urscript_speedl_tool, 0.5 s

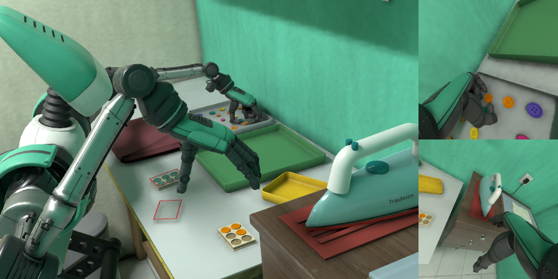R -36 424 766, 0 100 -1, 100 0 9, 96, tips 15 -12 123, 21 106 124, 4 106 125, -13 107 122, -28 104 102. L 45 706 1646, -1 100 0, -97 -1 22, 18, tips 17 -24 106, 17 -69 107, 6 -44 74, -10 -40 66, -22 -39 60. Base. Camera 1505, -5 41 91, 99 11 0

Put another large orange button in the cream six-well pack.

speedl(in_tool([0.000, 0.000, 0.000, 0.00, 0.00, 0.00]), a=5) # right
rq_move(0) # right
set_thumb([0.000, 0.000, 0.000]) # right
set_index([0.000, 0.000, 0.000]) # right
set_middle([0.000, 0.000, 0.000]) # right
set_ring([0.000, 0.000, 0.000]) # right
set_little([0.000, 0.000, 0.000]) # right
speedl(in_tool([0.000, 0.000, 0.001, 0.00, 0.00, 0.00]), a=5) # left
rq_move(227) # left
set_thumb([0.001, -0.011, -0.001]) # left
set_index([0.000, 0.012, -0.001]) # left
set_middle([0.000, 0.000, 0.000]) # left
set_ring([0.000, 0.000, 0.000]) # left
set_little([0.000, 0.000, 0.000]) # left
set_base([0.000, 0.000, 0.000])
